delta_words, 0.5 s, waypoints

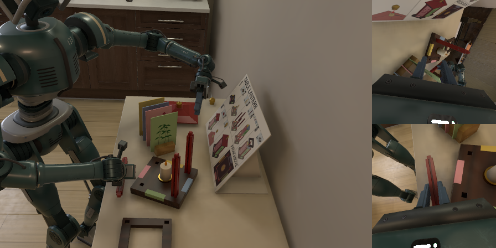R -181 839 881, 0 73 69, 100 -3 3, 19. L 81 727 1138, -16 59 -79, -10 -81 -58, 36. Base. Camera 895, 3 57 82, 100 -5 0

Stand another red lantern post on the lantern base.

R right 18 up 52 near 5 tipnear 17 ccw 11 tipright 24 close 19 L right 0 B500500500
